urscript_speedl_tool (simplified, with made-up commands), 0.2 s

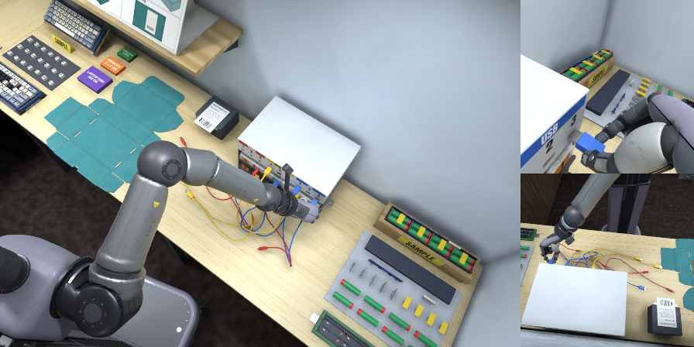R 199 940 376, 31 84 45, 84 -2 -54, 5, tips 14 26 105, 13 50 105, 6 38 53, -8 36 47. Base. Camera 1130, 5 89 45, 100 -5 0

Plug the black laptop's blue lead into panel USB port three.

speedl(in_tool([0.002, 0.001, 0.001, 0.05, 0.00, 0.03]), a=5)
rq_move(255)
set_thumb([0.000, 0.000, 0.000])
set_index([0.000, 0.000, 0.000])
set_middle([0.000, 0.000, 0.000])
set_ring([0.000, 0.000, 0.000])
set_base([0.000, 0.000, 0.00])
